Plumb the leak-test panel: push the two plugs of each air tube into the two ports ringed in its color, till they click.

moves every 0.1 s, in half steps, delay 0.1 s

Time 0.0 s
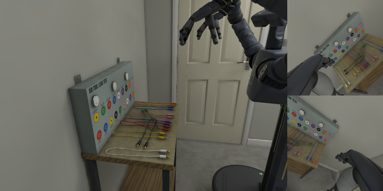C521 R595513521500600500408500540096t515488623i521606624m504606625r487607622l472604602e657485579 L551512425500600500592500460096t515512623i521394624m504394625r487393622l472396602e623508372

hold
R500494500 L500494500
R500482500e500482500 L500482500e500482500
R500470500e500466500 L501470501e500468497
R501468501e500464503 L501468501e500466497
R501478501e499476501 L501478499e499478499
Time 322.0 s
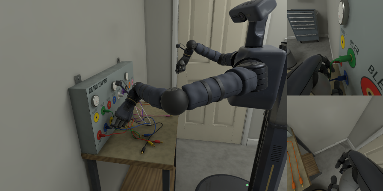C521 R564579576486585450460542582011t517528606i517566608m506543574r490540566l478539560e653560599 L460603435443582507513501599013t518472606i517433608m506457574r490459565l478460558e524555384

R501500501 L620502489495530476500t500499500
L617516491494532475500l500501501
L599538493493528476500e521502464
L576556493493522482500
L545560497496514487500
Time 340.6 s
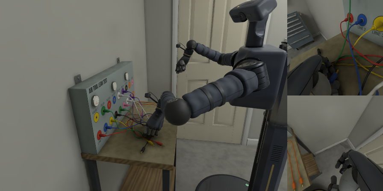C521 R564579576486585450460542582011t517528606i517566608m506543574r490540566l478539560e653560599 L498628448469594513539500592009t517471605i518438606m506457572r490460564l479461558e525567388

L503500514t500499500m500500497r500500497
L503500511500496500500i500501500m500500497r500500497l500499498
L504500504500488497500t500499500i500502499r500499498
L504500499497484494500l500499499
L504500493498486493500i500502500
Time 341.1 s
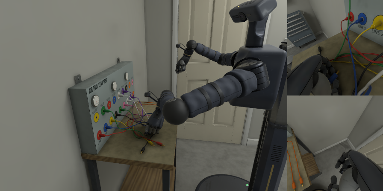C521 R564579576486585450460542582011t517528606i517566608m506543574r490540566l478539560e653560599 L499628450470595510533500595008t518470606i518438607m506457568r490459561l479460555e524568392

L503500494499488496500i500501500m500500501
L501500496r500500501l500500501
Li500501500m500500502
Lr500500502l500500502
Lm500500502
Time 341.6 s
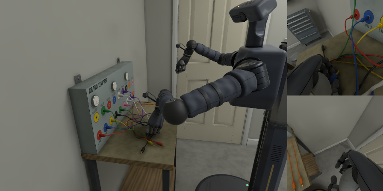C521 R564579576486585450460542582011t517528606i517566608m506543574r490540566l478539560e653560599 L499628449471595508528500596007t518470606i518439607m506457570r491459562l479460556e524569393

L500498500499500496500m500500501e497492500
L500494500498500490500i500500499m500500499r500500499l500500499e496488501
L503492500498500490500t500501500i500498500
L513496501498498493500t500503501i500497500
L514500503499496499500e497498509
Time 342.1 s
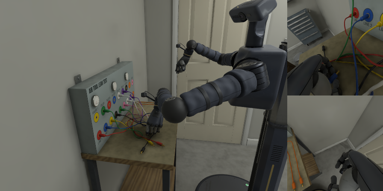C521 R564579576486585450460542582011t517528606i517566608m506543574r490540566l478539560e653560599 L501627449477597507527500596009t518471606i518437607m506457569r491459562l478460556e524568393

L509506503500498506500t500502500i500497500m500500501r500500501l500500501e499500504
L504508501503500508500m500500503r500500502l500500502e500500500
Lm500500504l501501502e501502499
Li499499500r500500502l500500501
Ll500500501
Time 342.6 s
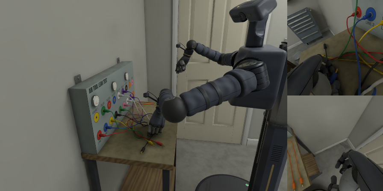C521 R564579576486585450460542582011t517528606i517566608m506543574r490540566l478539560e653560599 L502628449474596507526500597013t518473606i518434607m506457573r491459564l479460558e524568394

Lr500501501l500500501
hold
Lt499499501
L499502499
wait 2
Lt500497500i500503500m500500501r499500501l500500501
Lt500495500i500504501
Li500504500
Li501505500
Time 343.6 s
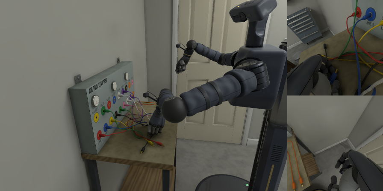C521 R564579576486585450460542582011t517528606i517566608m506543574r490540566l478539560e653560599 L502628449474596508526500597009t517470606i518436608m506457574r490460566l478461560e524568394

Li500501500
Lt500496497i501506497m500499499r500500499l501500499
Lt501487493i502513492m500500497r500500497l501500497
Lt502480488i504520487m500500497
Lt502482490i503516490m500500497r500500497
